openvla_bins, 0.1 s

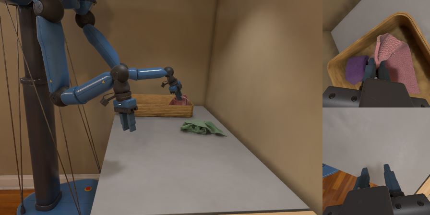R -135 85 933, 14 97 22, 75 5 -66, 34. L 140 -69 1631, 41 78 47, -51 62 -59, 9. Base. Camera 1306, 6 -96 -28

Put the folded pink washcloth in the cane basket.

128 128 128 128 128 128 91 121 131 128 132 145 131 14 128 128 128
